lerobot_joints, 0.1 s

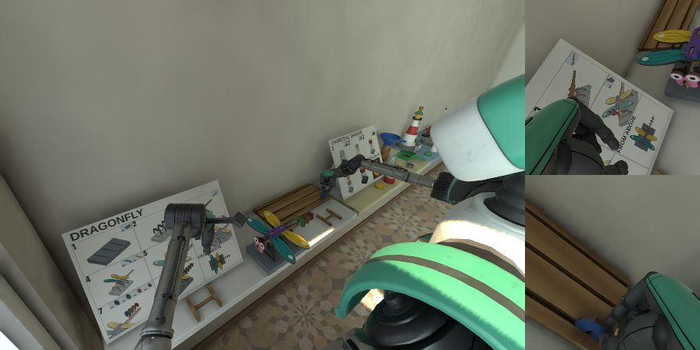R joints 37 55 -36 73 57 -47 6, 579 -438 853, 0 -1 -100, 100 0 0, 0, tips 15 37 124, 16 56 126, 6 43 74, -10 40 65, -21 39 59. L joints 41 63 -36 112 71 -65 0, 486 230 992, 0 0 -100, -81 59 0, 6, tips 15 -32 124, 15 -62 126, 6 -44 74, -10 -40 66, -21 -39 60. Torso joints 312. Base. Camera 54 424 1498, 65 -56 -51, -63 -77 4
{"right_j1.pos": 37.2, "right_j2.pos": 55.0, "right_j3.pos": -36.4, "right_j4.pos": 72.6, "right_j5.pos": 57.5, "right_j6.pos": -47.4, "right_j7.pos": 6.5, "right_grip.pos": 0, "right_thumb_x.pos": 14.8, "right_thumb_y.pos": 36.6, "right_thumb_z.pos": 124.2, "right_index_x.pos": 16.0, "right_index_y.pos": 56.0, "right_index_z.pos": 125.9, "right_middle_x.pos": 6.2, "right_middle_y.pos": 43.1, "right_middle_z.pos": 73.8, "right_ring_x.pos": -10.1, "right_ring_y.pos": 39.9, "right_ring_z.pos": 65.5, "right_little_x.pos": -21.1, "right_little_y.pos": 39.0, "right_little_z.pos": 59.4, "left_j1.pos": 40.6, "left_j2.pos": 63.2, "left_j3.pos": -36.0, "left_j4.pos": 112.4, "left_j5.pos": 71.5, "left_j6.pos": -64.8, "left_j7.pos": 0.4, "left_grip.pos": 6, "left_thumb_x.pos": 15.1, "left_thumb_y.pos": -32.0, "left_thumb_z.pos": 124.1, "left_index_x.pos": 15.4, "left_index_y.pos": -61.5, "left_index_z.pos": 125.6, "left_middle_x.pos": 6.3, "left_middle_y.pos": -43.7, "left_middle_z.pos": 74.1, "left_ring_x.pos": -9.8, "left_ring_y.pos": -40.2, "left_ring_z.pos": 65.8, "left_little_x.pos": -21.5, "left_little_y.pos": -39.4, "left_little_z.pos": 59.5, "t1.pos": 311.5, "forward.pos": 0.0, "left.pos": 0.0, "turn_left.pos": 0.0}

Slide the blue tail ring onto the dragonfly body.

{"right_j1.pos": 37.2, "right_j2.pos": 55.1, "right_j3.pos": -36.4, "right_j4.pos": 72.7, "right_j5.pos": 57.4, "right_j6.pos": -47.4, "right_j7.pos": 6.6, "right_grip.pos": 0, "right_thumb_x.pos": 14.8, "right_thumb_y.pos": 40.0, "right_thumb_z.pos": 124.1, "right_index_x.pos": 16.4, "right_index_y.pos": 51.7, "right_index_z.pos": 125.6, "right_middle_x.pos": 6.6, "right_middle_y.pos": 43.2, "right_middle_z.pos": 73.5, "right_ring_x.pos": -10.1, "right_ring_y.pos": 40.0, "right_ring_z.pos": 65.6, "right_little_x.pos": -21.1, "right_little_y.pos": 39.6, "right_little_z.pos": 58.6, "left_j1.pos": 40.6, "left_j2.pos": 63.2, "left_j3.pos": -36.0, "left_j4.pos": 112.3, "left_j5.pos": 71.5, "left_j6.pos": -64.8, "left_j7.pos": 0.3, "left_grip.pos": 6, "left_thumb_x.pos": 15.3, "left_thumb_y.pos": -32.0, "left_thumb_z.pos": 124.1, "left_index_x.pos": 15.2, "left_index_y.pos": -61.9, "left_index_z.pos": 125.3, "left_middle_x.pos": 6.2, "left_middle_y.pos": -43.4, "left_middle_z.pos": 74.3, "left_ring_x.pos": -9.9, "left_ring_y.pos": -40.2, "left_ring_z.pos": 65.9, "left_little_x.pos": -21.1, "left_little_y.pos": -39.0, "left_little_z.pos": 60.0, "t1.pos": 311.5, "forward.pos": 0.0, "left.pos": 0.0, "turn_left.pos": 0.0}
